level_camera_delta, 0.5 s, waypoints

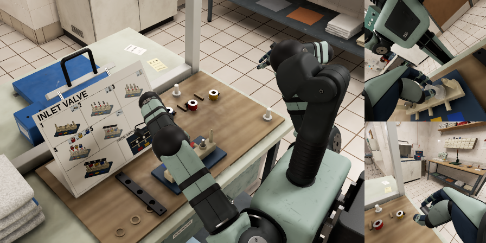R 277 787 1147, -67 71 21, 29 -1 96, 14, tips 13 21 105, 13 58 106, 5 36 62, -8 34 55. L -11 945 859, 1 100 -1, -91 2 42, 10, tips 14 -28 104, 20 -51 106, 5 -52 106, -8 -36 47. Camera 1060, 0 68 73, 100 0 0

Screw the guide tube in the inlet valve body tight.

R500500500500500500501t500500500i500500500m500500499r500500500 L500500500500454501505t500503500i500497500m500497501r500501501
